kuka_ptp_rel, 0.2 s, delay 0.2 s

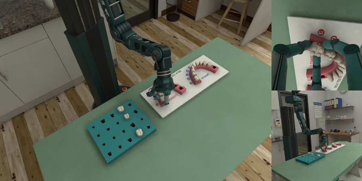R joints 13 12 87 -22 -66 -144, 488 -131 50, 0 1 -100, -70 72 0, 30, tips 0 -23 153, 21 12 152, -20 11 152. Torso joints 806. Base. Camera 702 -605 776, -39 48 -78, 83 56 -7

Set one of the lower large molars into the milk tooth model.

GRIP(36.9)
SET_index({index_x 1.1, index_y 0.9, index_z 0.7})
